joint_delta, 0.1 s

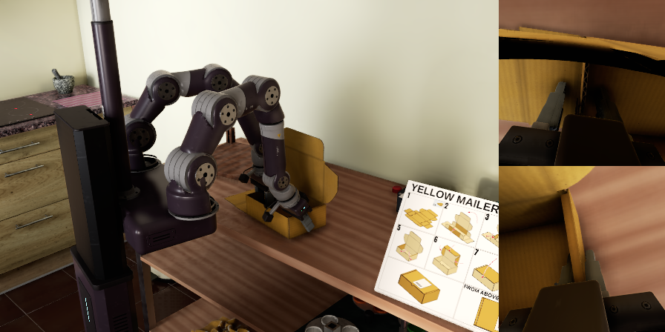R joints -13 34 38 102 12 -27 -2, 478 -111 25, 53 3 -85, 6 -100 0, 13. L joints -12 36 39 80 -3 22 15, 461 109 16, 5 1 -100, 1 -100 -1, 46. Torso joints 763. Base. Camera -476 -1386 845, 47 80 -36, 85 -52 -3

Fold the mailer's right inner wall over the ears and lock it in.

R494518510488510470501491 L503485492507516521487509 B500500500
